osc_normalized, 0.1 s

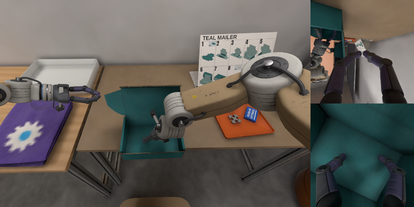R 406 -11 18, 37 17 -91, 44 -90 1, 81, tips 0 -49 146, 0 49 146. L 514 234 170, 33 -83 -44, 91 40 -7, 2, tips 0 10 146, 0 -9 146. Base. Head -1 49. Camera 95 1 600, 65 -2 -76, -2 -100 0

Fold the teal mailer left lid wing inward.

[0.000, 0.000, 0.000, 0.000, 0.000, 0.000, -0.28, 0.000, 0.000, 0.000, 0.000, 0.000, 0.000, 0.005, -0.069, 0.000, 0.000, 0.000, 0.000, 0.96, 0.000, 0.000, 0.000, 0.000, 0.000, 0.000, 0.000, 0.000, 0.000, 0.000, 0.000]
